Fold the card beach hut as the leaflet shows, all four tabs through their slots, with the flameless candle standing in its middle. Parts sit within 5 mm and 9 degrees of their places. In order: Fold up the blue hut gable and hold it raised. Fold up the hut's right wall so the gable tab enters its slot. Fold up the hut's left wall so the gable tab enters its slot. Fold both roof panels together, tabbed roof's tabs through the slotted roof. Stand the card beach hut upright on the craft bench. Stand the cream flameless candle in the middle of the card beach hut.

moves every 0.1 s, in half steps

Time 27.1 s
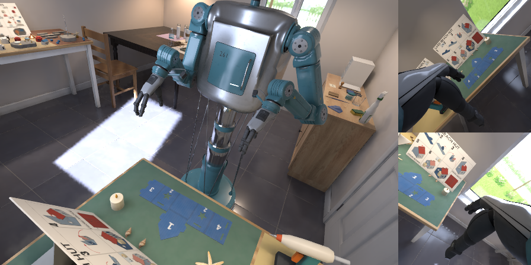C536 R465611432500600500440500420096t515488623i521606624m504606625e499603508 L563613397500600500560500580096t515512623i521394624m504394625e640597438

hold
B504501500
B514504500
B527508499
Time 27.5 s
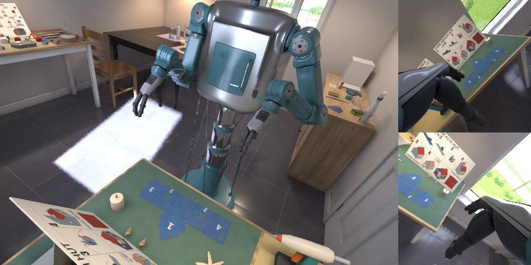C536 R464610429500600500440500420096t515488623i521606624m504606625e498603506 L562613394500600500560500580096t515512623i521394624m504394625e639597436

B540511499
B550513499
B556515499
B557516499
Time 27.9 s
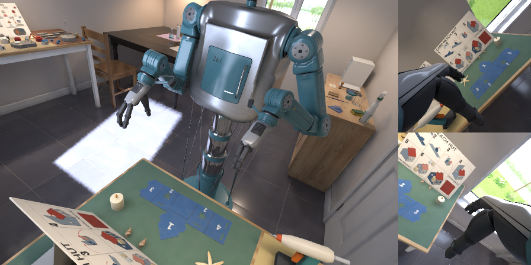C536 R455611407500600500439500421096t515488623i521606624m504606625e490603486 L552613371500600500561500579096t515512623i521394624m504394625e631597416

B556515499
B551514499
B543512500
B532509500
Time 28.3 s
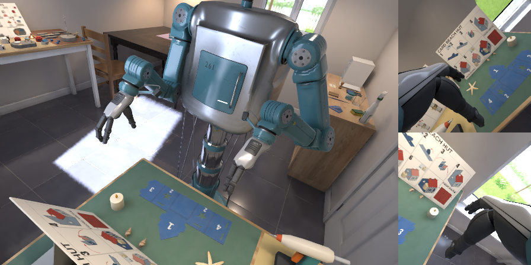C536 R446611386500600500439500421096t515488623i521606624m504606625e481603465 L544614350500600500561500579096t515512623i521394624m504394625e622597393

B519505500
hold
hold
hold
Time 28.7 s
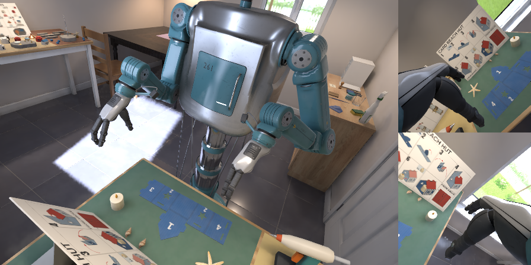C536 R446611385500600500439500421096t515488623i521606624m504606625e479603460 L543613348500600500561500579096t515512623i521394624m504394625e620597389

hold
hold
hold
hold
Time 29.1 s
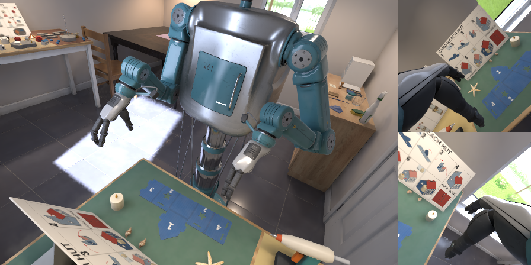C536 R445611384500600500439500421096t515488623i521606624m504606625e479603460 L543613348500600500561500579096t515512623i521394624m504394625e620597389

hold
hold
Li501500500
Li502500500m501500500
Lm502500500
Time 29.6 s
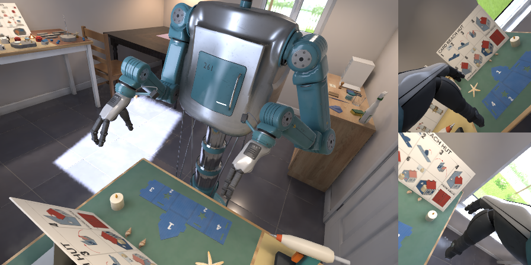C536 R445611384500600500439500421096t515488623i521606624m504606625e479603460 L543613348500600500561500579096t515512623i523395624m505394625e620597389

Li502500500
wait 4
Rt509505502i500504498m500501500
Rt540530500i501512494m500511498
Rt559560485i504528483m500526493
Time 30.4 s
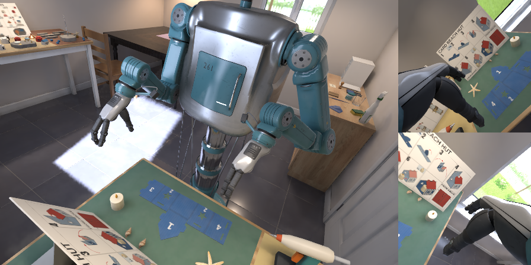C536 R445611384500600500439500421096t529495625i521608623m504609625e479603460 L543613348500600500561500579096t515512623i524395624m506394625e620597389

Rt548584465i505535474m500535486
Rt506588453i505529476m500530483
Rt482561464i502514486m500518488
Rt482528483m500511490
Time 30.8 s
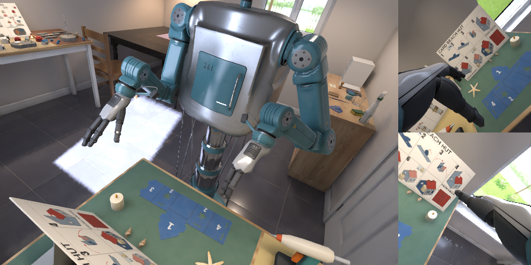C536 R445611384500600500439500421036t569593580i526641601m504647608e479603460 L543613348500600500561500579096t515512623i524395624m506394625e620597389

Rt488508497i501500500m500502498
Rt494497507i502495505m501467519
Rt489489514i503484513m501412512
Rt483482516i502476517m501395469
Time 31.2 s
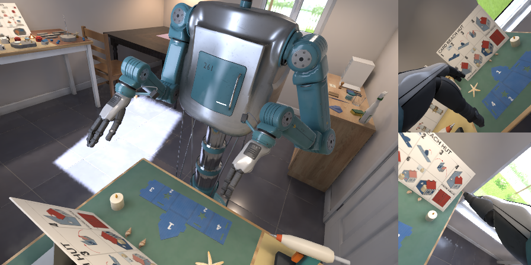C536 R445611384500600500439500421011t555597584i528633608m504612626e479603460 L543613348500600500561500579096t515512623i524395624m506394625e620597389

Rt478483511i502483511m501428440
Rt482490504i501490505
Rt491494501
Rt498497501i500499500m500500493
